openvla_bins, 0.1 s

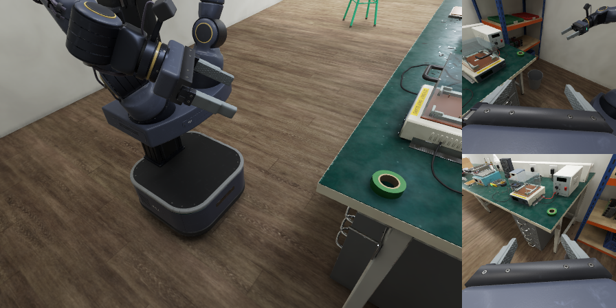R -7 -108 489, 88 31 36, 4 71 -70, 92. L 222 -459 787, -10 93 -36, -99 -6 13, 110. Camera 1201, -6 -74 -67

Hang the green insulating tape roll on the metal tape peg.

145 134 130 128 130 138 213 128 128 128 128 128 128 255
